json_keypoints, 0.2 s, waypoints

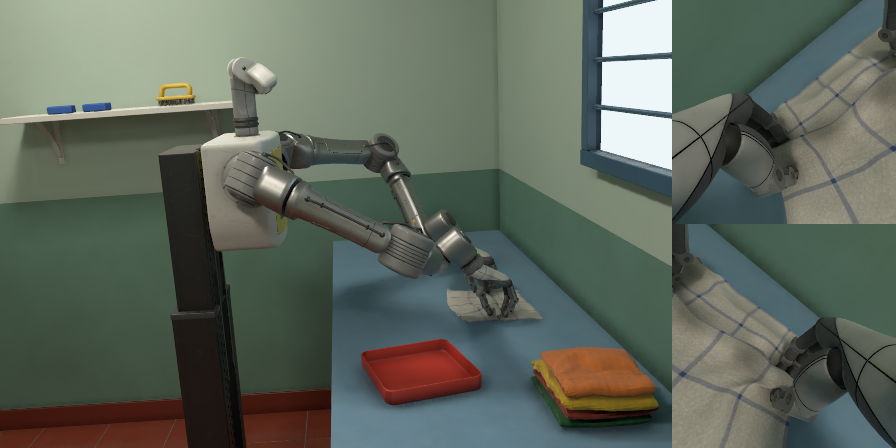R 693 7 815, 2 0 -100, 100 5 2, 20, tips 16 35 133, 24 70 135, 7 73 135, -11 70 131. L 692 204 815, 2 0 -100, -100 2 -2, 21, tips 16 -34 133, 24 -70 135, 6 -72 135, -11 -69 131. Base. Camera 311 -1725 1482, -2 98 -22, 100 1 -7
{"right": {"points": [690.8, 7.0, 935.2, 672.8, 6.1, 814.9, 712.7, 8.3, 815.6], "thumb": [16.2, 35.4, 132.6], "index": [24.4, 70.4, 134.8], "middle": [6.6, 72.7, 134.6], "ring": [-11.1, 69.5, 131.5]}, "left": {"points": [690.3, 203.8, 935.2, 672.1, 204.4, 814.8, 712.8, 203.5, 815.6], "thumb": [15.9, -34.0, 132.9], "index": [24.4, -70.0, 134.7], "middle": [6.2, -71.8, 134.5], "ring": [-11.3, -69.1, 131.4]}, "base": [0.0, 0.0, 0.000]}

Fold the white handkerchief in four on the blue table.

{"right": {"points": [691.1, 6.9, 932.6, 668.9, 6.0, 812.3, 716.0, 8.2, 812.9], "thumb": [15.2, 28.8, 133.9], "index": [24.4, 73.6, 135.7], "middle": [6.6, 74.2, 135.6], "ring": [-11.1, 72.5, 131.5]}, "left": {"points": [689.7, 203.7, 931.0, 670.1, 204.4, 810.6, 713.5, 203.8, 811.4], "thumb": [14.9, -31.4, 133.9], "index": [24.4, -71.0, 135.6], "middle": [6.3, -72.2, 134.6], "ring": [-11.3, -66.0, 131.4]}, "base": [0.1, 0.3, 0.000]}
